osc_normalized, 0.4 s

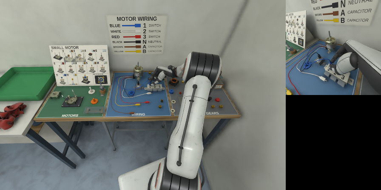R 702 -193 54, 7 65 -76, 100 -7 3, 0, tips 19 53 176, 23 80 178, 10 63 89, -14 61 80, -31 60 73. Base. Camera 17 127 717, 64 -24 -73, -35 -94 0

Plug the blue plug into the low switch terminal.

[0.000, 0.000, 0.000, 0.000, 0.000, 0.000, 0.96, -0.002, -0.028, -0.003, -0.001, 0.034, -0.003, 0.000, 0.000, 0.000, 0.000, 0.000, 0.000, 0.000, 0.000, 0.000, 0.000, 0.000, 0.000]
